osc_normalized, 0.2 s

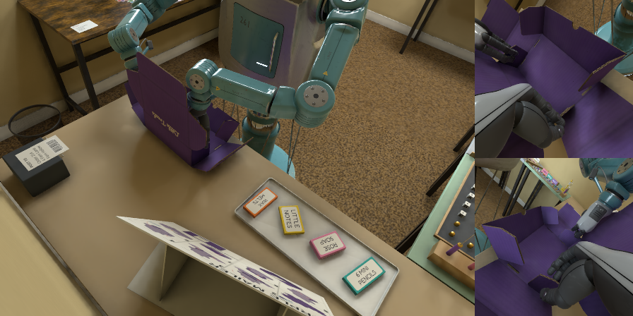R 448 -135 67, 1 -1 -100, 5 100 -1, 26, tips 15 26 124, 21 68 126, 4 67 125. L 466 103 77, 16 56 -82, -6 83 55, 0, tips 14 -36 122, 22 -45 124, 5 -41 118. Base. Camera 924 574 790, -52 -39 -76, -66 74 8

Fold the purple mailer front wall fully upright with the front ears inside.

[-0.046, -0.001, 0.168, 0.000, 0.000, 0.000, 0.45, 0.000, 0.000, 0.000, 0.000, 0.000, 0.000, 0.000, 0.000, 0.000, 0.000, 0.000, 0.000, 0.000, 0.000, 0.000, 1.00, 0.000, 0.000, 0.000, 0.000, 0.000, 0.000, -0.007, -0.004, -0.002, 0.000, 0.000, 0.000]
